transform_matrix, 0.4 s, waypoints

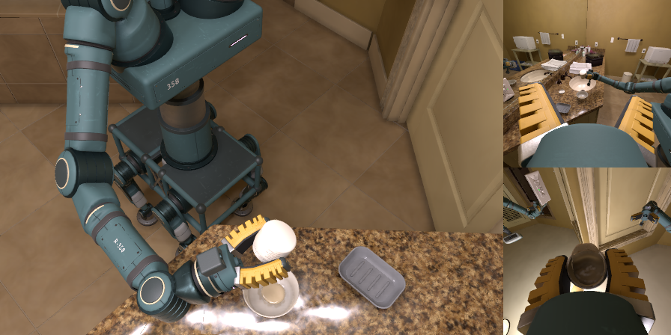R 655 -303 241, 43 82 38, -88 47 0, 49. L 542 193 470, 18 -98 -7, -98 -18 -11, 87. Camera 834 -550 890, -39 42 -82, 72 70 2
right matrix: 0.178 -0.884 0.433 0.655 0.341 0.468 0.815 -0.303 -0.923 0.003 0.385 0.241; gripper: 0.049
left matrix: -0.092 -0.978 0.185 0.542 -0.090 -0.177 -0.980 0.193 0.992 -0.106 -0.071 0.470; gripper: 0.087

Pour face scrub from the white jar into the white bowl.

right matrix: 0.174 -0.885 0.432 0.653 0.330 0.466 0.821 -0.299 -0.928 0.000 0.373 0.317; gripper: 0.040
left matrix: -0.092 -0.978 0.185 0.540 -0.088 -0.177 -0.980 0.195 0.992 -0.107 -0.070 0.470
